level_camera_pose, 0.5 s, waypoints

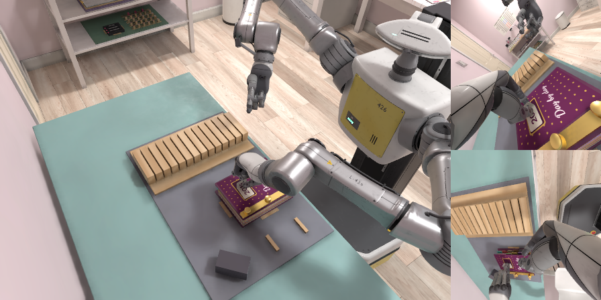R 79 696 801, -22 18 -96, 4 98 17, 0, tips 17 39 134, 17 63 135, 7 47 80, -11 43 71. L 59 782 579, -26 96 6, 48 18 -86, 0, tips 17 -42 133, 17 -61 136, 7 -48 68, -12 -47 60. Base. Camera 853, 0 75 67, 100 -1 0
R520674450478518404504598517000t500500500i500500500m500500500r500500500 L515696395474596506548518414000t500500500i500500500m500500500r500500500 B500500500

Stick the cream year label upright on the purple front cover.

L515696394471595512547525415000m500501500r500501500
